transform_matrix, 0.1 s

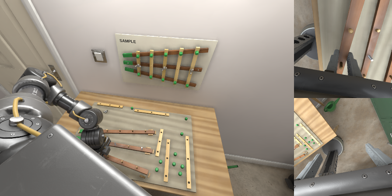R 454 -358 539, 0 0 -100, 0 -100 0, 110. L 213 368 71, 0 0 -100, 97 24 0, 21. Base. Head 33 47. Camera 118 43 781, 58 37 -73, 54 -84 0
right matrix: 1.000 -0.001 -0.001 0.454 -0.001 -1.000 0.000 -0.358 -0.001 0.000 -1.000 0.539; gripper: 0.110
left matrix: -0.236 0.972 0.001 0.213 0.972 0.236 -0.001 0.368 -0.001 0.000 -1.000 0.071; gripper: 0.021
base: 0.000 0.000 0.000
head: 0.571 0.813

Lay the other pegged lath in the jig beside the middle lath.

right matrix: 1.000 -0.001 0.000 0.453 -0.001 -1.000 0.000 -0.358 0.000 0.000 -1.000 0.539
left matrix: -0.235 0.972 0.001 0.213 0.972 0.235 -0.002 0.368 -0.002 0.000 -1.000 0.068; gripper: 0.000
